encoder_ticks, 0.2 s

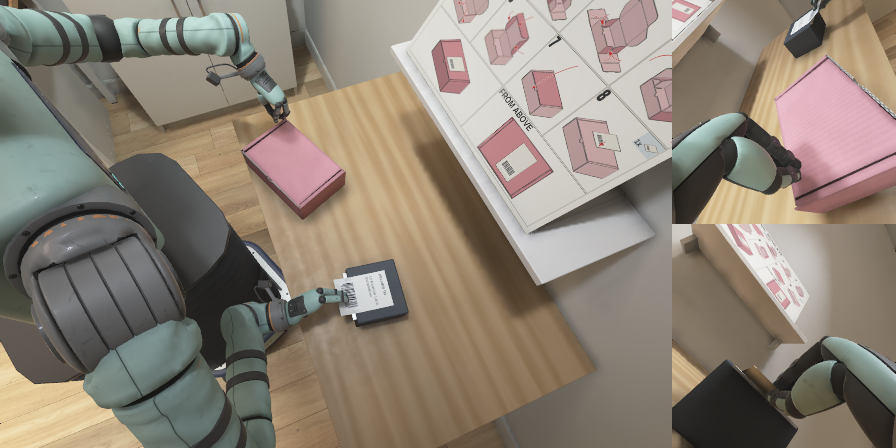R joints -17 52 -57 117 53 119 -103, 243 -346 826, 72 -45 -53, 45 -27 85, 0, tips 13 33 104, 15 42 105, 3 43 105. L joints 40 39 -42 105 88 -77 -1, 432 76 862, 0 0 -100, -25 97 0, 0, tips 12 -32 104, 18 -40 105, 3 -40 105. Torso joints 274. Base. Camera 147 -422 1506, 27 27 -92, 72 -70 1
1857,2639,1395,3382,2655,3403,880,0,13,33,104,15,42,105,3,43,105,2499,2496,1569,3241,3054,1169,2033,0,12,-32,104,18,-40,105,3,-40,105,274,0,0,2048

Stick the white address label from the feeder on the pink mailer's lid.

1830,2649,1407,3430,2642,3399,854,0,15,50,97,16,29,99,4,35,101,2498,2497,1569,3244,3053,1169,2035,0,13,-36,103,19,-41,105,4,-40,105,274,0,0,2048
